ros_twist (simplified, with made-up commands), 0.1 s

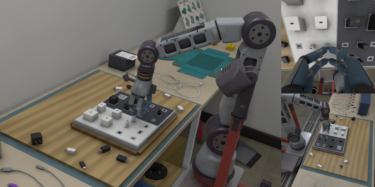R 632 119 99, 4 0 -100, 0 -100 0, 3, tips 18 -9 147, 18 10 146, -18 9 147, -18 -9 147. Base. Camera 108 1214 789, 39 -81 -45, -87 -48 11

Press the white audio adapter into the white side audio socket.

twist: {linear: {x: 0.000, y: 0.000, z: 0.000}, angular: {x: 0.00, y: 0.00, z: 0.00}}
gripper: {position: 0.000}
thumb: {thumb_x: 0.000, thumb_y: 0.000, thumb_z: 0.000}
index: {index_x: 0.000, index_y: 0.000, index_z: 0.000}
middle: {middle_x: 0.000, middle_y: 0.000, middle_z: 0.000}
ring: {ring_x: 0.000, ring_y: 0.000, ring_z: 0.000}
cmd_vel: {linear: {x: 0.000, y: 0.000}, angular: {z: 0.00}}
